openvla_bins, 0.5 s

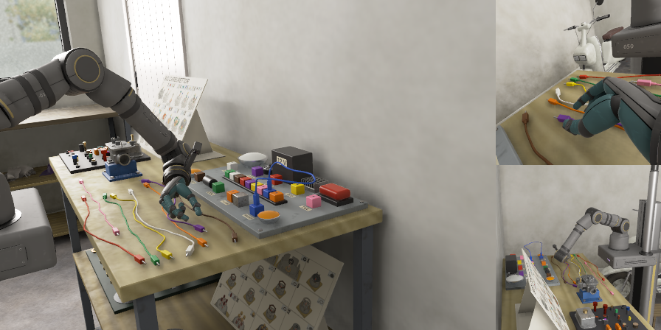R -121 105 971, 66 60 -45, -69 23 -69, 12, tips 13 22 104, 13 57 105, 5 36 62. Base. Camera 378, -6 -96 -26

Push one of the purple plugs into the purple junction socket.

135 144 123 128 134 130 39 128 128 128 128 128 128 128 128 128 128 128 128
